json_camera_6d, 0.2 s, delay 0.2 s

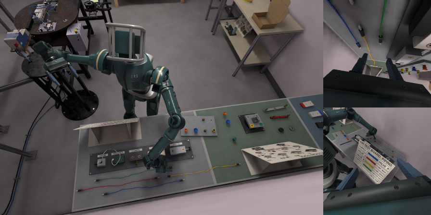R -550 -164 918, 55 80 23, -50 54 -68, 110. L 60 411 1097, 68 38 62, 4 -87 49, 54. Base. Camera 2099, 3 -48 -88
{"right": {"position": [-0.550, -0.164, 0.918], "rotation": [0.669, -0.259, -0.696, -0.499, 0.538, -0.680], "gripper": 0.110}, "left": {"position": [0.060, 0.411, 1.097], "rotation": [-0.729, 0.312, 0.610, 0.038, -0.871, 0.490], "gripper": 0.054}, "base": [0.000, 0.000, 0.000]}

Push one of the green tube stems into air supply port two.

{"right": {"position": [-0.550, -0.164, 0.918], "rotation": [0.669, -0.259, -0.696, -0.498, 0.538, -0.680], "gripper": 0.110}, "left": {"position": [0.060, 0.418, 1.110], "rotation": [-0.728, 0.309, 0.612, 0.042, -0.871, 0.490], "gripper": 0.027}, "base": [0.000, 0.000, 0.000]}
